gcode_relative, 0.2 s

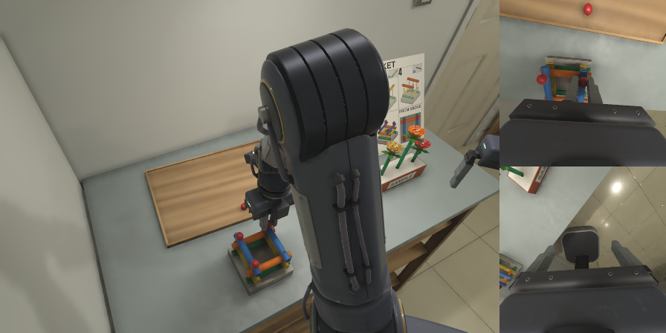R 441 -59 1049, 0 0 -100, 0 -100 0, 110. L 298 376 923, 0 0 -100, 69 -72 0, 17. Base. Camera -128 320 1557, 67 17 -72, 28 -96 4

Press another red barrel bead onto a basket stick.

T1 G91 G1 X-0.3 Y-0.5 Z0.1
T2 G91 G1 X-0.4 Y-0.9 Z-6.2 A0.0 B0.0 C0.0 S0.0
